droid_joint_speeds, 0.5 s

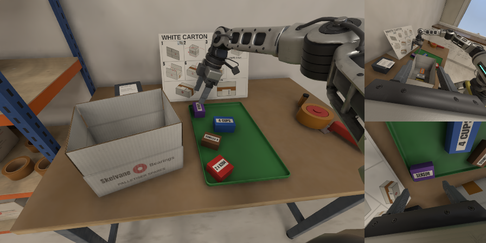R joints 101 34 -117 50 -53 73 111, 602 -273 101, 8 30 -95, -97 23 -1, 85. L joints 78 62 -42 90 140 -79 136, 447 212 393, 12 -94 -31, -99 -13 -1, 63. Torso joints 326. Base. Head -20 41. Camera 119 -28 427, 71 -25 -66, -34 -94 0

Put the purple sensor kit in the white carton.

[-0.03, -0.03, 0.00, -0.07, 0.01, 0.02, 0.01, 0.23, 0.00, 0.00, 0.00, 0.00, 0.00, 0.00, 0.00, 0.43, 0.000, 0.000, 0.000, 0.000, 0.00, 0.00]
